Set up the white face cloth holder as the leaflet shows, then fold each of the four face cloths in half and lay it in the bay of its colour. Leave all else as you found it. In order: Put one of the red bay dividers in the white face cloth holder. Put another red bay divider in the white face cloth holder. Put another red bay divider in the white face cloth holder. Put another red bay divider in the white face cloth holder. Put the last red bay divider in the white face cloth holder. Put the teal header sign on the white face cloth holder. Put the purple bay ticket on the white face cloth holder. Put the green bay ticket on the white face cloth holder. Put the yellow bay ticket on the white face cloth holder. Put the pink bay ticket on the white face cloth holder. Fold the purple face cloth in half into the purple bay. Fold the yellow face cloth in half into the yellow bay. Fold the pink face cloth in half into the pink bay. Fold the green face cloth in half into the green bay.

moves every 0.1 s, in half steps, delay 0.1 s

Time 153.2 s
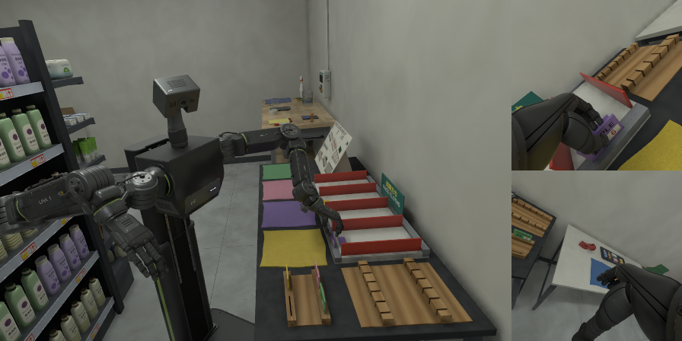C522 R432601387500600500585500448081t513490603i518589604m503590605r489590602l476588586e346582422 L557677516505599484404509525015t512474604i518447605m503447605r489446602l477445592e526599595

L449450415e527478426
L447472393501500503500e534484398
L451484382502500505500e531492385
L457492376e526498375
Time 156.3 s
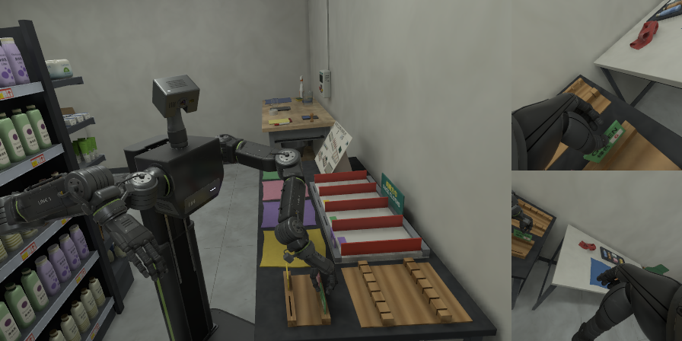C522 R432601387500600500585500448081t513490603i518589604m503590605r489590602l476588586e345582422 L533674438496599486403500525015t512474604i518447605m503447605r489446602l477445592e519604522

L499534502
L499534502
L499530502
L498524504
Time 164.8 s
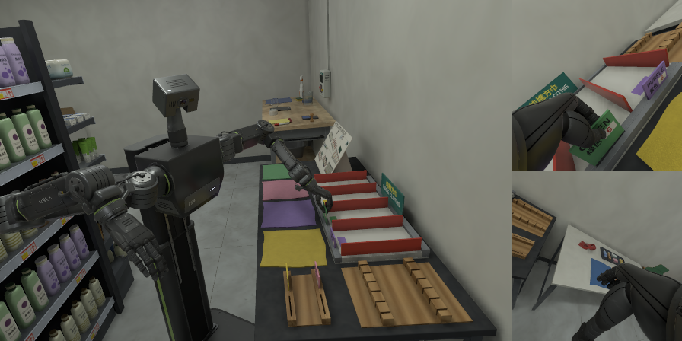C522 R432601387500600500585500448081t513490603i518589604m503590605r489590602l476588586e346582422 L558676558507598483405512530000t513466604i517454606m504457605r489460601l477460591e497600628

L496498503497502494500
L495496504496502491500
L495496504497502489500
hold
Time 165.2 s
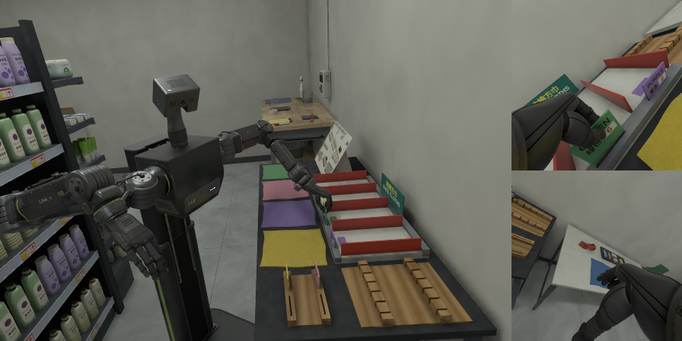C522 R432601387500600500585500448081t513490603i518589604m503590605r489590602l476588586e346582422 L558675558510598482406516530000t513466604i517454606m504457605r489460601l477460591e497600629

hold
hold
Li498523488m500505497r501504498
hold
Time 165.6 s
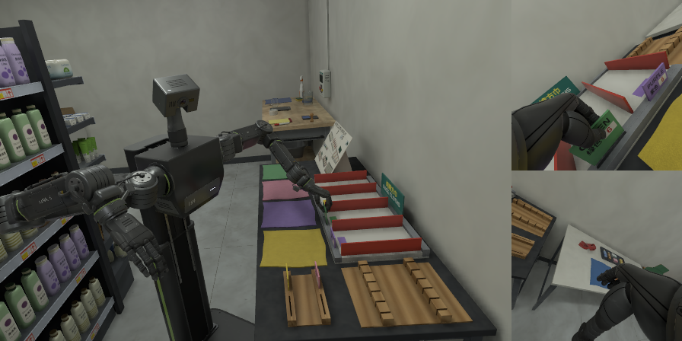C522 R432601387500600500585500448081t513490603i518589604m503590605r489590602l476588586e346582422 L558675558513597481406518530000t513466604i517454606m504457605r489460601l477460591e496600629

hold
L500500500i497521490m500505498
L500504500502500501500
L500508500
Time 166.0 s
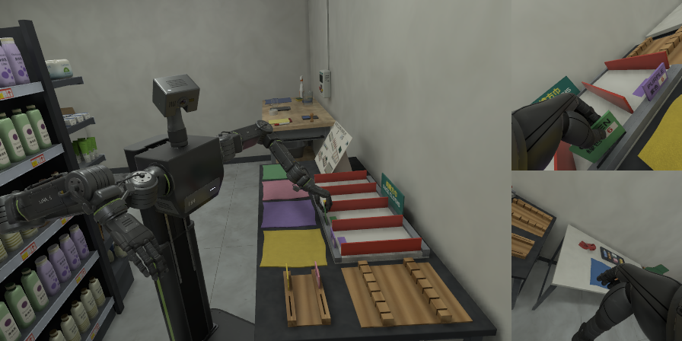C522 R432601387500600500585500448081t513490603i518589604m503590605r489590602l476588586e346582422 L558675558513597481406518530000t512466604i519454606m504456605r489459602l477460591e496600629

L500512500504498502500
L499512502
L499508502503498504500
L499508502501498503500t499473486r502506497
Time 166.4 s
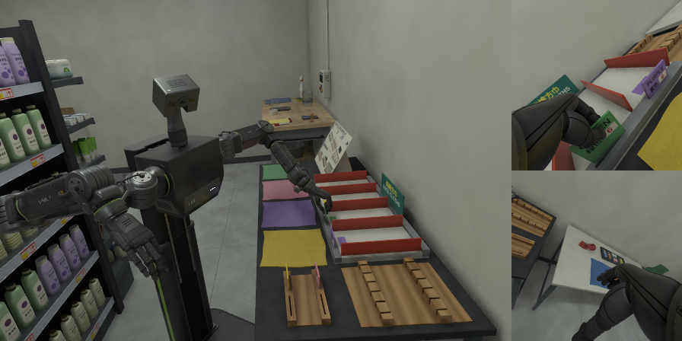C522 R432601387500600500585500448081t513490603i518589604m503590605r489590602l476588586e346582422 L558677558512598483406517530000t512466604i519454606m504456605r489459602l477460591e497600628

hold
hold
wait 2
L499502502
L499498502
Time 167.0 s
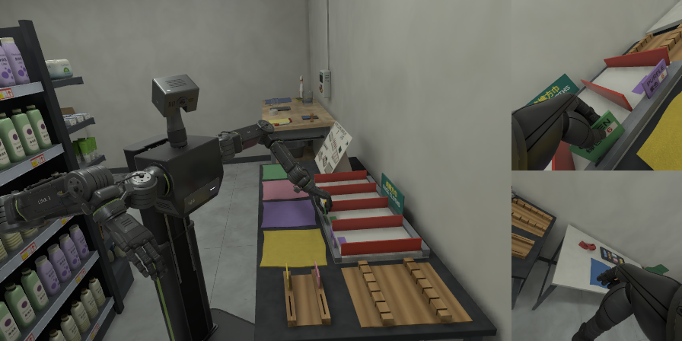C522 R432601387500600500585500448081t513490603i518589604m503590605r489590602l476588586e346582422 L558677558512598483406516529000t512466604i519455606m504456605r489459602l477460591e498600628

L499494502
L500490500
hold
hold
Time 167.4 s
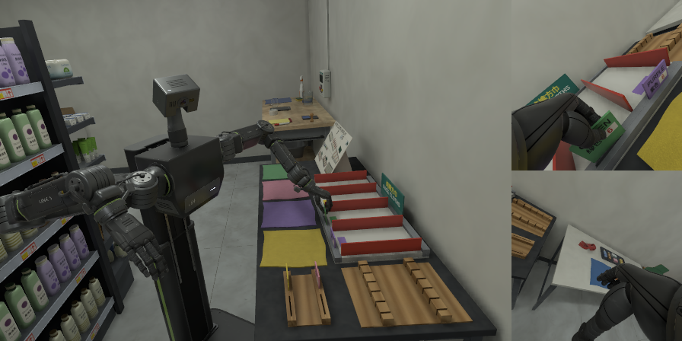C522 R432601387500600500585500448081t513490603i518589604m503590605r489590602l476588586e346582422 L558676558511598483406516529000t512466604i519455606m504456605r489459602l477460591e497600628

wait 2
L499498502
hold
Lt500472486r500492501l499495500
Lr501494500
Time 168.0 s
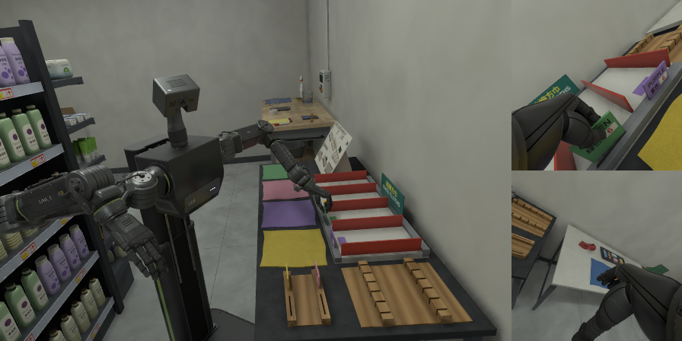C522 R432601387500600500585500448081t513490603i518589604m503590605r489590602l476588586e346582422 L558675558511598483406516529000t512466604i519455606m504456605r489459602l477460591e497600629

Lr501494500l499495500
Lr501493500l500494500
Lm500507496r499491502l500494499
Lt502473486i497519490m500508496r498491502l500494499
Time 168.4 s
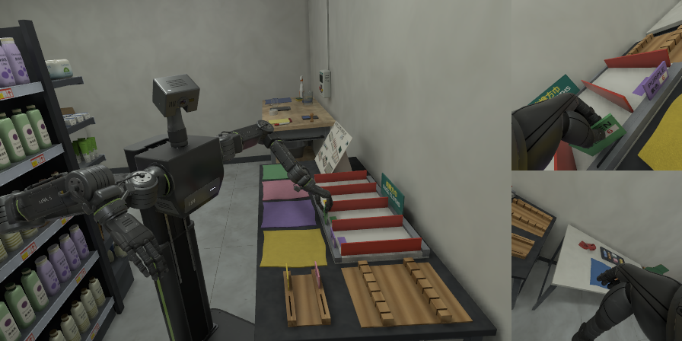C522 R432601387500600500585500448081t513490603i518589604m503590605r489590602l476588586e346582422 L558675558511598483406516529000t511466604i519456606m504455606r490451602l476452592e497600629

Lt503473486l500493500
hold
hold
Ll501489500
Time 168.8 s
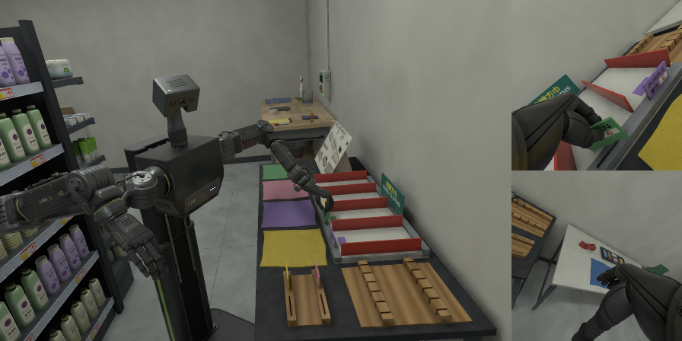C522 R432601387500600500585500448081t513490603i518589604m503590605r489590602l476588586e346582422 L558675558511598483406516529000t509466604i518457605m503453606r488443604l476443592e497600629

Ll501488499
Ll502489499
Lm501511495l501500500
Lt506474487l500504500
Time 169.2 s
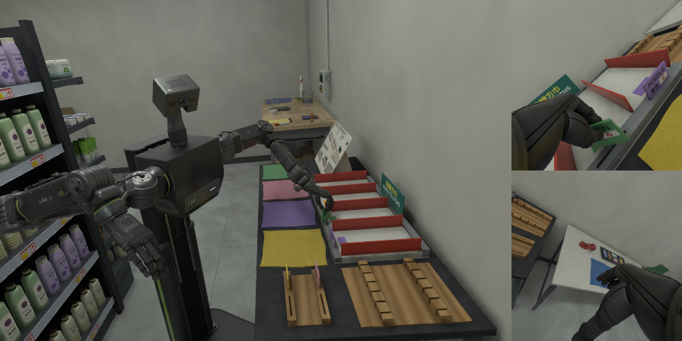C522 R432601387500600500585500448081t513490603i518589604m503590605r489590602l476588586e346582422 L558675558511598483406516529000t508465604i518458605m503452607r488442604l477432591e497600629

Li498516491l500506500
L497500501500494500500
L497498501501486498500
L498498499503476499500
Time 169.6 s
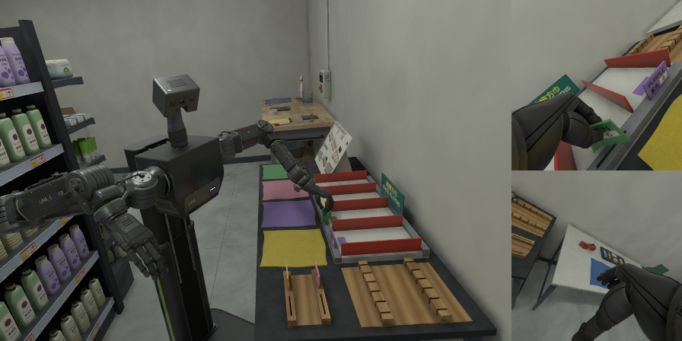C522 R432601387500600500585500448081t513490603i518589604m503590605r489590602l476588586e346582422 L558675558511598483405516529000t508465604i517458605m504452607r488442604l477436591e497600629

L498498499503468499500
L499498497503464499500
L499498497503462499500
L498498499503460499500
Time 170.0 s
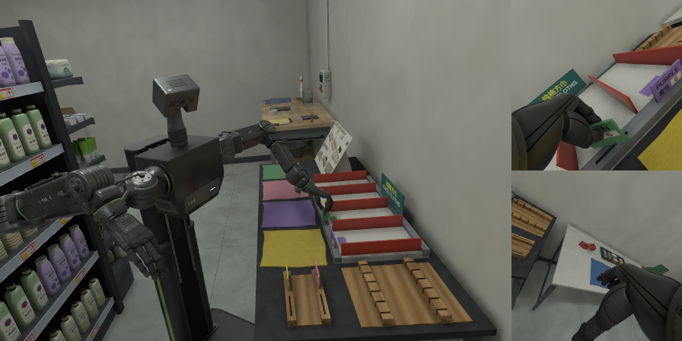C522 R432601387500600500585500448081t513490603i518589604m503590605r489590602l476588586e346582422 L558675558514598486402516514000t508465604i517458605m504452607r488442604l477436591e500600627

L496498498503460499500
L496500498504460497500
L496500498504460497500
L499500497503460499500
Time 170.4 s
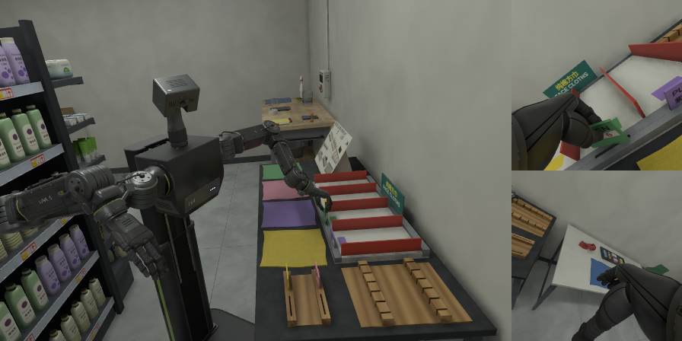C522 R432601387500600500585500448081t513490603i518589604m503590605r489590602l476588586e346582422 L558675558517598491402516493000t508465604i517458605m504452607r488442604l477436591e505600623

L499498497503460499500
L499498497503466499500
L498498499503474499500
L497498501503484499500
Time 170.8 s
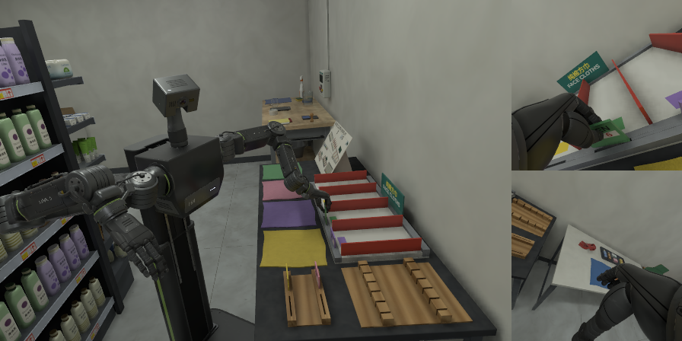C522 R432601387500600500585500448081t513490603i518589604m503590605r489590602l476588586e346582422 L559675557519598496406517472000t508465604i517458605m504452607r488442604l477436591e511600617

hold
L497498501500496500500
hold
hold
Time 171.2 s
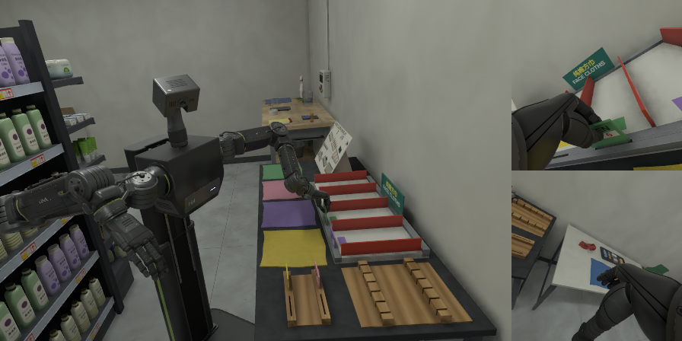C522 R432601387500600500585500448081t513490603i518589604m503590605r489590602l476588586e346582422 L558675557519598499408518465000t508465604i517458605m504452607r488442604l477436591e513601615

hold
L502502501500498500500
L502502501499496502500
L502502501
hold
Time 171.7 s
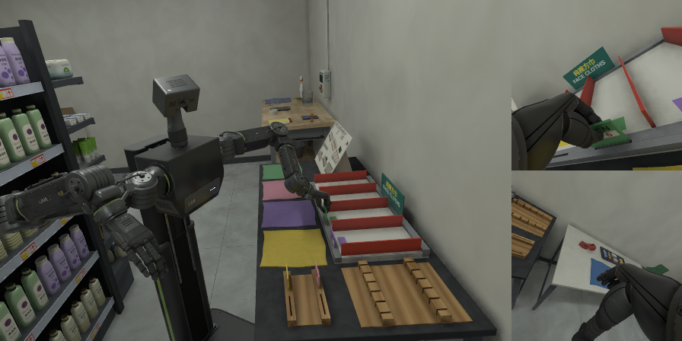C522 R432601387500600500585500448081t513490603i518589604m503590605r489590602l476588586e346582422 L559675557519598499408517464000t508465604i517458605m504452607r488442604l477436591e513601614

hold
hold
L499502502
L499504502
L499510502
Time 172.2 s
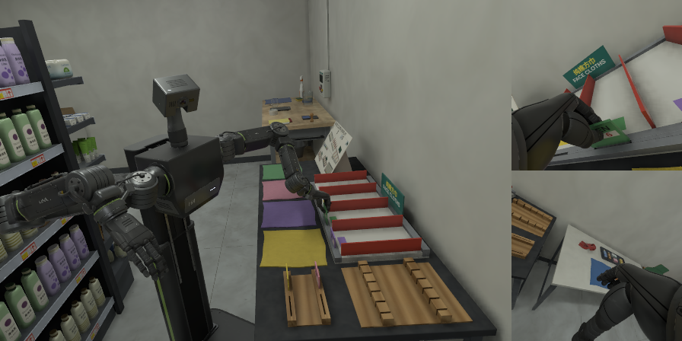C522 R432601387500600500585500448081t513490603i518589604m503590605r489590602l476588586e346582422 L559676557518598498409516463000t508465604i517458605m504452607r488442604l477436591e514601614

L499512502
L499512502
L497510501
hold
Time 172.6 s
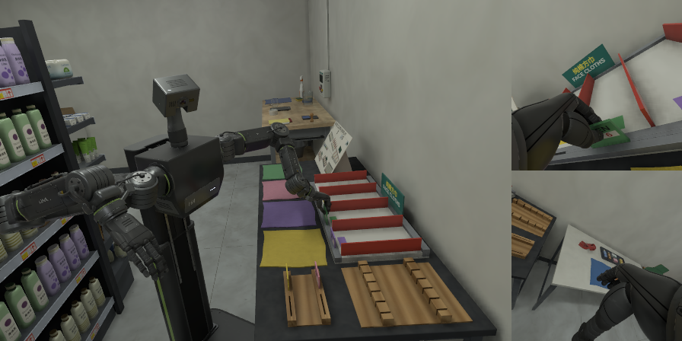C522 R432601387500600500585500448081t513490603i518589604m503590605r489590602l476588586e346582422 L559677557518598498409516463000t508465604i517458605m504452607r488442604l477436591e514601614

L497502501500498500500
hold
hold
L500498500500500500500
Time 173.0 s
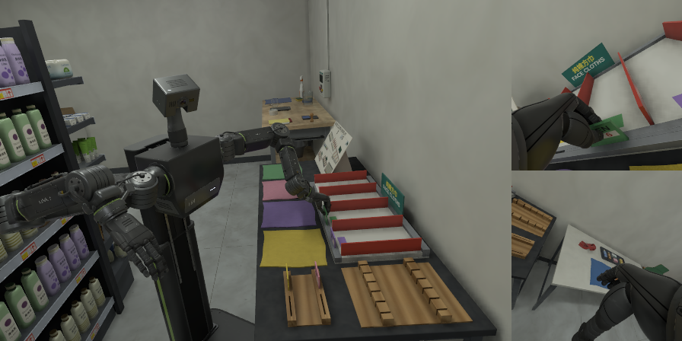C522 R432601387500600500585500448081t513490603i518589604m503590605r489590602l476588586e346582422 L559678557518598499409516463000t508465604i517458605m504452607r488442604l477436591e514601613

hold
L499502502
L499506502
L499510502
L499510502
